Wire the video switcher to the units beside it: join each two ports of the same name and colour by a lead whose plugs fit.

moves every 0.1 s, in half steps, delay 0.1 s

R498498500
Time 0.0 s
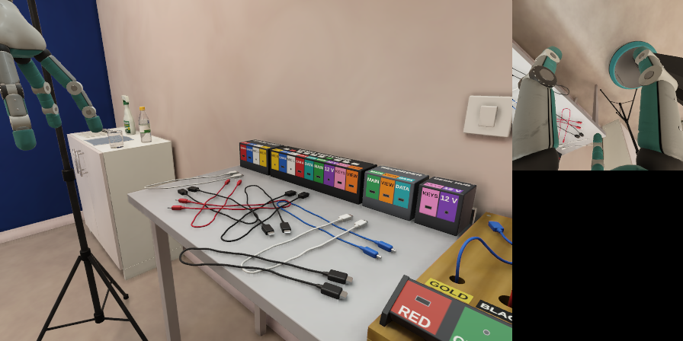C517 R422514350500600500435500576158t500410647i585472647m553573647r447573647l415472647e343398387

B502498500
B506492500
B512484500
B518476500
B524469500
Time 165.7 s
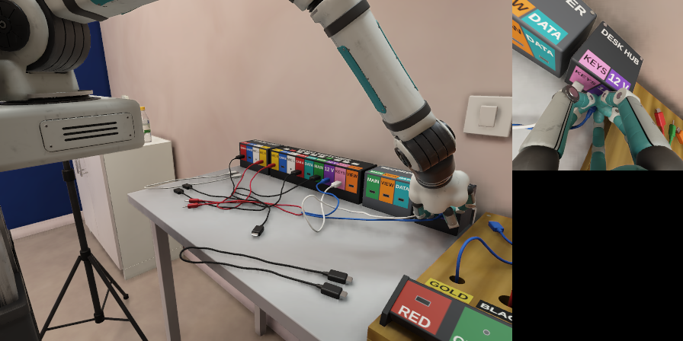C517 R599572403553569549549522416006t500490641i506498639m503508640r493512643l488490643e500452376

R517508518
R515506521
R514504523
R515500521
R518498520
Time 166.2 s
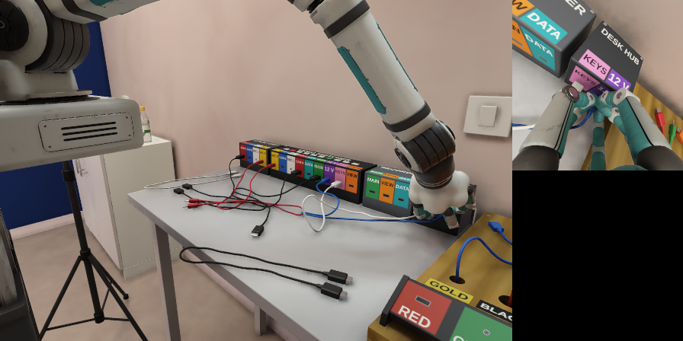C517 R599572403553569549548522415006t500490641i505498639m503508640r493513643l488490643e500452377

R519500519r513479483
R521502520
R521502520
R521502520
hold
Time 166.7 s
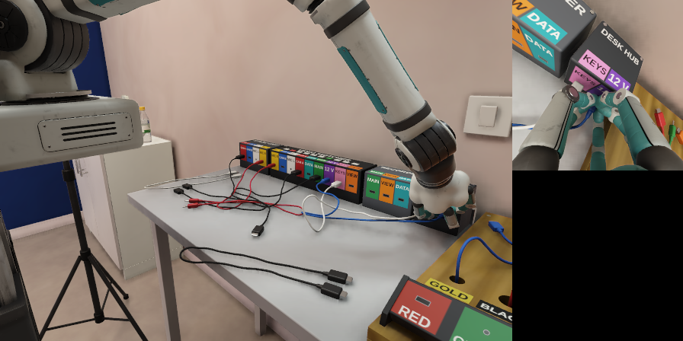C517 R599572404553569549549522416006t500490641i505498639m503508640r493512643l488490643e500453377

hold
R511500513t500508495i491503492m494487490r511482486l519511486
R503498507t500494501i506498501m503500499r501496496l503505496
R500494504t500483504i524492507m515516505r489512502l484498502
R498490503t500478505i530490508m518521506r485518504l477496504
R496482500t500478504i534489510m516519505r484519504l476496504
R496468500t500496502i529490511m503504503r497504503l494503503
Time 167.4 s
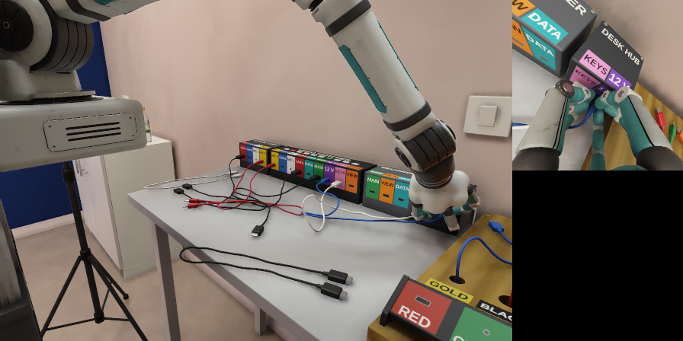C517 R599572403553570549548522415042t500472645i510497638m516523645r483524645l473488645e499450376

R495452501t500500501i532490510m500500501r500499501l499504501
R486444503t500499500i534489507m501501500r500499500l500503500
R462446505499504502500t500496500i533490505l498500500
R438454507500508500500i517495502l498499500
R432472508500518500500i493502499
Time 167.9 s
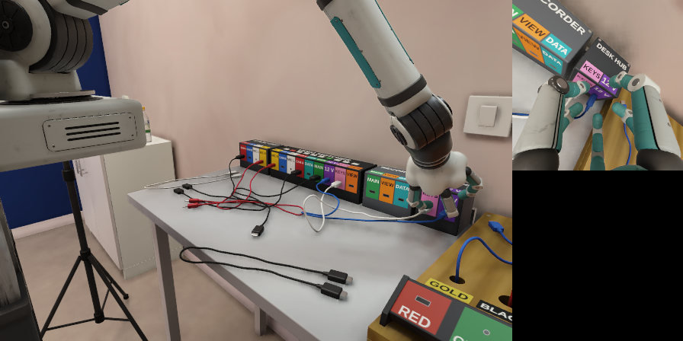C517 R593560403554570547547522414054t500465647i549484649m520528647r479528647l467490647e492436377

R442488507500530500500t500499500i485505498
R453498509500534500500i486504498
R458500507500534500500
R458500507500532500500
R459498506500532500500i498501500
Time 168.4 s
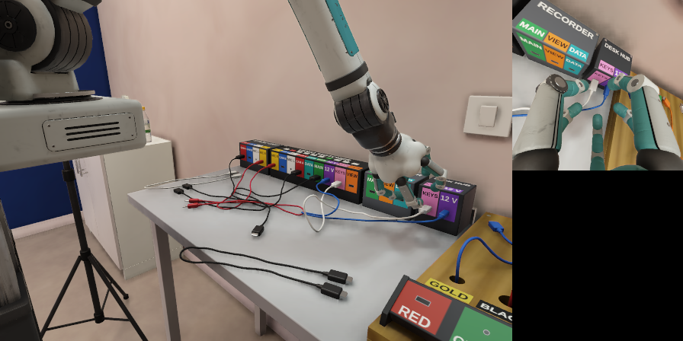C517 R580558404565569532523522405056t500464647i535488647m521529647r479529647l466489647e486427384

R459498506500534500500
R458498507498534499500
R458498507498534499500
R456498506500538500500
R454498507500540500500
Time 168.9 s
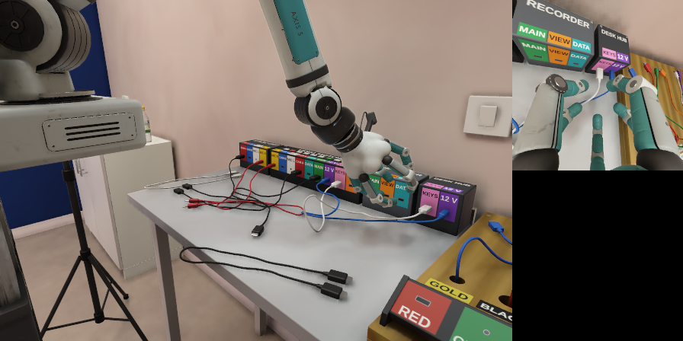C517 R569558406571569511493522403056t500464647i534489647m521529647r479529647l466489647e481422393

R453498509500540500500
R454498507500540500500
R454500507500540500500
R454500507498540499500
R454498507498540499500
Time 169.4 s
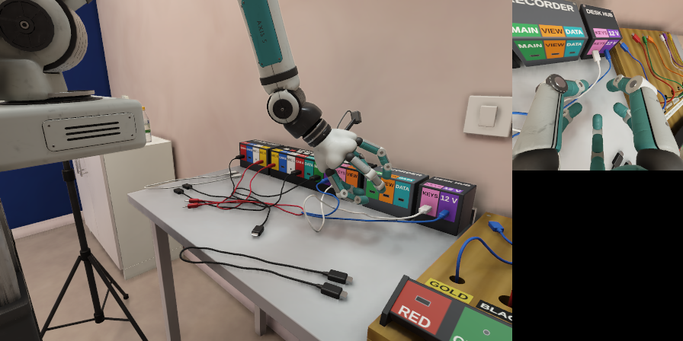C517 R557558408571569485459522411056t500464647i534489647m521529647r479529647l466489647e476421404

R454498507500540500500
R455500505500538500500
R455500505500538500500
R454500507500540500500
R454498507500540500500
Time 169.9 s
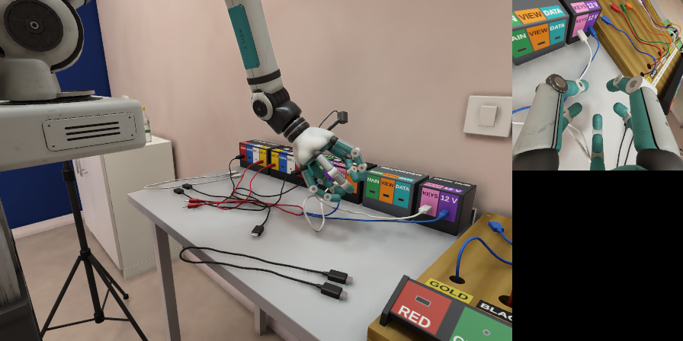C517 R545558409561569461431522431056t500464647i534489647m521529647r479529647l466489647e472421414

R455498505500540500500
R456500506500540500500
R456500506500538500500
R456500506500538500500
R456498506500540500500
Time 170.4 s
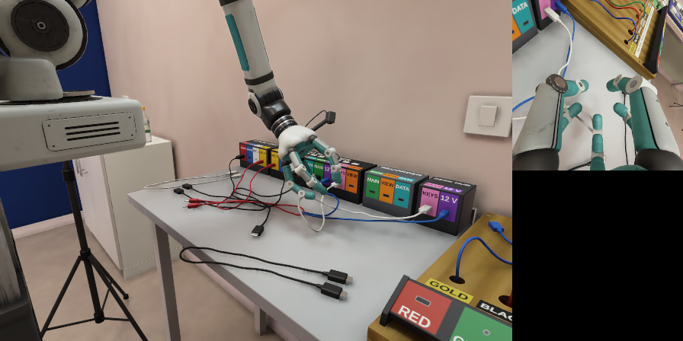C517 R532558411544569442412522459056t500464647i534489647m521529647r479529647l466489647e469423421

R456498506499540502500
R457498505499538502500
R457500505500538500500
R456500504500538500500
R457500505500540500500
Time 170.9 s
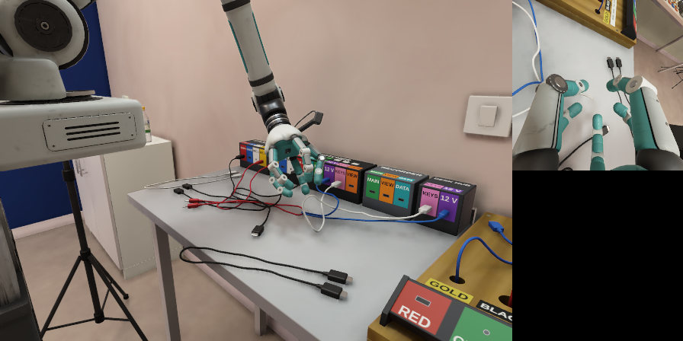C517 R520558413521568430403522493056t500464647i534489647m521529647r479529647l466489647e469426425

R458504503500540500500
R458508503500538500500
R460512504500538500500
R463516503500538500500
R467522501500536500500
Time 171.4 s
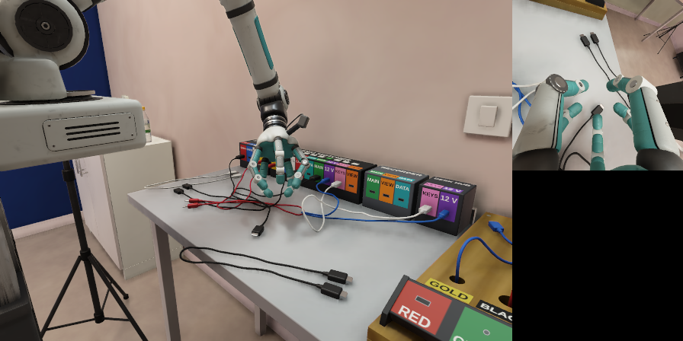C517 R509560415495568427406523527056t500464647i534489647m521529647r479529647l466489647e472430427

R472522500500532500500
R484514500500520500500
R494504499500508500500
hold
hold
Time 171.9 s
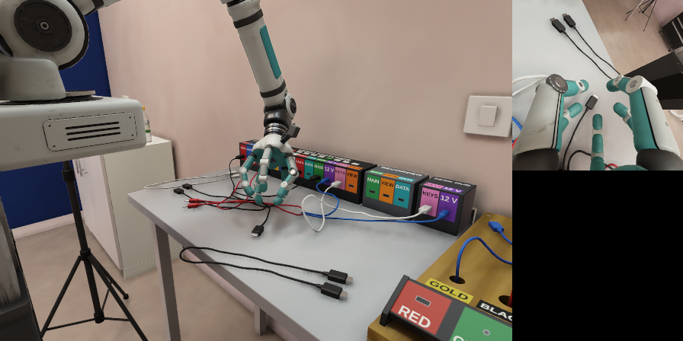C517 R503564415482568429413523544056t500464647i534489647m521529647r479529647l466489647e474434427

hold
hold
R500500496
R501500494
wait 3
R484510488500508500500
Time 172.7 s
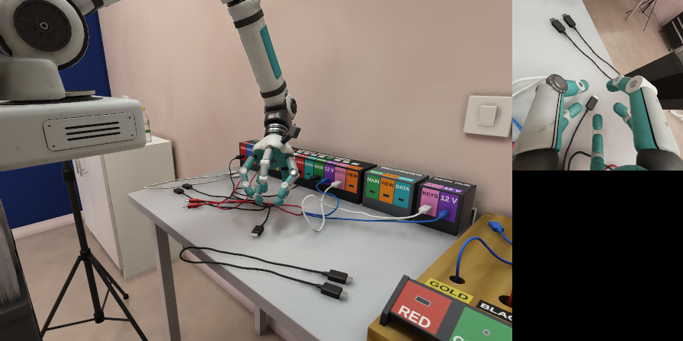C517 R504564415482568429413523544056t500464647i534489647m521529647r479529647l466489647e475434427

R471524478500514500500
R472546476500516500500
R480560483502512501500
R489558491
R498542496501502498500
